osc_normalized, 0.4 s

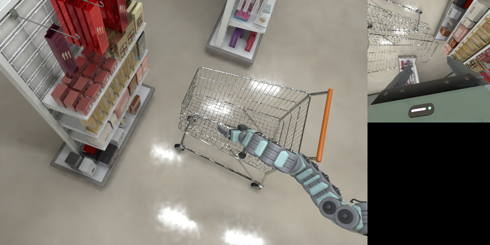R 347 626 1240, 52 42 -74, -50 86 14, 110. Base. Camera -271 739 2433, 42 8 -91, 36 -93 8

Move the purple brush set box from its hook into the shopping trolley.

[-0.376, 0.174, 0.279, 0.032, -0.317, 0.379, -1.00, 0.000, 0.000, 0.000]
